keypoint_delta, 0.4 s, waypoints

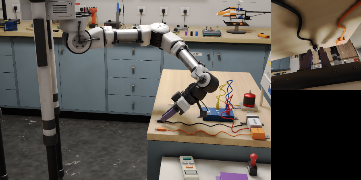R 121 555 1323, -69 71 17, -24 0 -97, 23. Camera 582, 0 32 95, 100 -1 0

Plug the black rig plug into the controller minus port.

R492513502501501500501501500
